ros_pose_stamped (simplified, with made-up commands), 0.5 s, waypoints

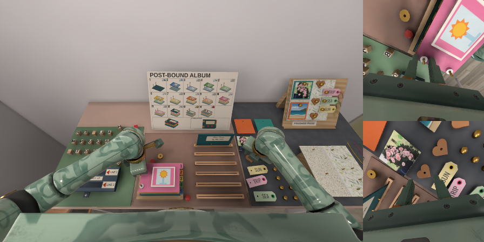R 367 -312 846, 17 -15 -97, -68 -73 0, 44. L 306 153 876, -1 1 -100, -97 -26 1, 25. Base. Head 0 54. Camera 107 0 1472, 58 0 -81, 0 -100 0
right_pose: {position: {x: 0.3669, y: -0.3124, z: 0.8462}, orientation: {x: 0.925, y: -0.363, z: 0.106, w: 0.042}}
right_gripper: {position: 0.0438}
left_pose: {position: {x: 0.3063, y: 0.1534, z: 0.8756}, orientation: {x: -0.793, y: 0.609, z: 0.008, w: 0.002}}
left_gripper: {position: 0.0247}
base: {forward: 0.0000, left: 0.0000, turn_left: 0.000}
head: {pan: 0.000, tilt: 0.948}

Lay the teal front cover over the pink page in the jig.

right_pose: {position: {x: 0.3714, y: -0.3101, z: 0.8482}, orientation: {x: 0.939, y: -0.319, z: 0.128, w: 0.019}}
left_pose: {position: {x: 0.3055, y: 0.1523, z: 0.9109}, orientation: {x: -0.782, y: 0.623, z: 0.008, w: 0.002}}
head: {pan: 0.002, tilt: 0.947}
